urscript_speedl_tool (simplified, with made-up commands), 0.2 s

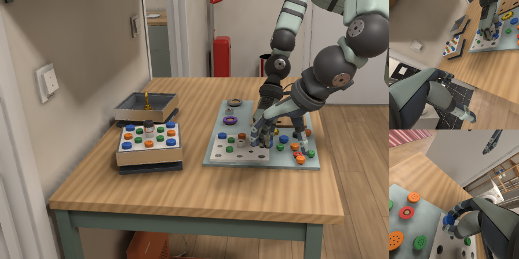R 170 502 1039, 1 100 1, -51 1 -86, 20, tips 13 23 105, 20 56 105, 5 56 105, -9 35 49. L 153 381 768, -1 100 0, 81 1 -59, 81, tips 13 10 103, 18 -89 104, 3 -89 105, -11 -90 102. Base. Camera 563, -2 40 91, 100 5 0

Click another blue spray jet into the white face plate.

right: speedl(in_tool([-0.050, 0.062, 0.046, 0.00, 0.00, 0.00]), a=5)
right: rq_move(238)
right: set_thumb([0.000, 0.000, 0.000])
right: set_index([0.000, 0.000, 0.000])
right: set_middle([0.000, 0.000, 0.000])
right: set_ring([0.000, 0.004, -0.008])
left: speedl(in_tool([0.000, 0.000, 0.000, 0.00, 0.00, 0.00]), a=5)
left: rq_move(0)
left: set_thumb([0.000, 0.000, 0.000])
left: set_index([0.000, 0.000, 0.000])
left: set_middle([0.000, 0.000, 0.000])
left: set_ring([0.000, 0.000, 0.000])
set_base([0.000, 0.000, 0.00])
